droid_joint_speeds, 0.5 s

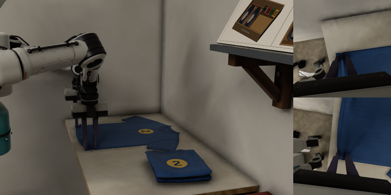R joints 99 -13 -121 68 -67 63 -5, 447 98 14, 0 1 -100, 98 -22 0, 25. L joints 92 54 -110 80 95 -72 102, 513 379 15, 0 0 -100, 98 -22 0, 24. Torso joints 337. Base. Camera -38 -1137 489, 50 84 -21, 86 -51 2

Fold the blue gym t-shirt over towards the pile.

[0.00, 0.01, 0.00, 0.01, 0.00, -0.01, 0.00, 0.85, 0.00, 0.00, 0.00, 0.00, 0.00, 0.00, 0.00, 0.85, 0.000, 0.000, 0.000, 0.000]
